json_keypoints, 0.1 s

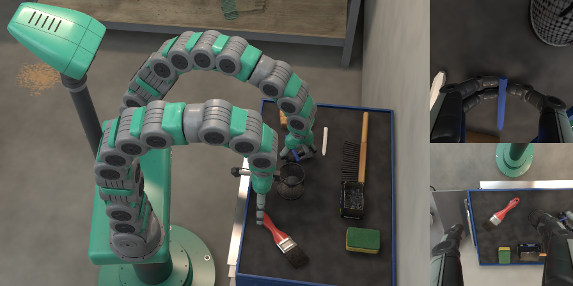R 454 -279 1185, 0 0 -100, 14 99 0, 126, tips 0 -75 146, 12 74 147, -12 74 147. L 590 -3 960, 0 0 -100, -96 -29 0, 9, tips 0 15 129, 12 -11 131, -12 -10 131. Camera 387 -1143 2661, -3 58 -81, 100 -2 -5
{"right": {"points": [454.5, -278.9, 1304.9, 444.2, -351.2, 1184.9, 464.7, -206.5, 1184.9], "thumb": [0.0, -74.9, 145.6], "index": [11.5, 73.6, 146.7], "middle": [-11.5, 73.6, 146.7]}, "left": {"points": [590.8, -3.0, 1080.4, 576.5, -7.1, 960.4, 604.0, 1.0, 960.3], "thumb": [0.0, 15.2, 129.4], "index": [11.5, -10.6, 130.7], "middle": [-11.5, -10.5, 130.8]}}

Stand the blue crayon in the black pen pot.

{"left": {"points": [590.7, -3.0, 1080.8, 580.6, -5.9, 960.8, 599.8, -0.2, 960.7], "thumb": [0.0, 4.1, 122.8], "index": [11.5, -3.5, 126.2], "middle": [-11.5, -3.6, 126.2]}}
